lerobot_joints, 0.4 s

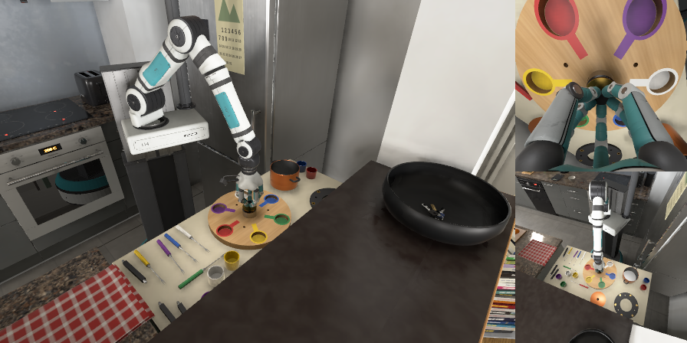R joints -34 40 114 0 26 -80, 451 261 87, -1 0 -100, -39 92 0, 16, tips 0 -15 146, 15 -5 146, 9 13 147, -9 13 146, -14 -5 146. Torso joints 772. Base. Camera 1231 -127 809, -73 40 -55, 48 88 0
{"j1.pos": -33.6, "j2.pos": 39.9, "j3.pos": 113.9, "j4.pos": 0.3, "j5.pos": 26.5, "j6.pos": -80.0, "grip.pos": 10, "thumb_x.pos": 0.0, "thumb_y.pos": -14.6, "thumb_z.pos": 145.8, "index_x.pos": 15.1, "index_y.pos": -4.9, "index_z.pos": 146.4, "middle_x.pos": 9.5, "middle_y.pos": 13.4, "middle_z.pos": 146.6, "ring_x.pos": -9.3, "ring_y.pos": 13.4, "ring_z.pos": 146.3, "little_x.pos": -14.3, "little_y.pos": -4.7, "little_z.pos": 146.1, "t1.pos": 772.5, "forward.pos": 0.0, "left.pos": 0.0, "turn_left.pos": 0.0}

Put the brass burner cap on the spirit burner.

{"j1.pos": -27.2, "j2.pos": 40.4, "j3.pos": 113.4, "j4.pos": 22.2, "j5.pos": 29.4, "j6.pos": -105.8, "grip.pos": 0, "thumb_x.pos": 0.0, "thumb_y.pos": 0.6, "thumb_z.pos": 136.7, "index_x.pos": -7.1, "index_y.pos": 5.1, "index_z.pos": 130.3, "middle_x.pos": -3.6, "middle_y.pos": -8.7, "middle_z.pos": 130.5, "ring_x.pos": 3.9, "ring_y.pos": -6.8, "ring_z.pos": 130.3, "little_x.pos": 5.9, "little_y.pos": 4.3, "little_z.pos": 132.0, "t1.pos": 772.5, "forward.pos": 0.0, "left.pos": 0.0, "turn_left.pos": 0.0}
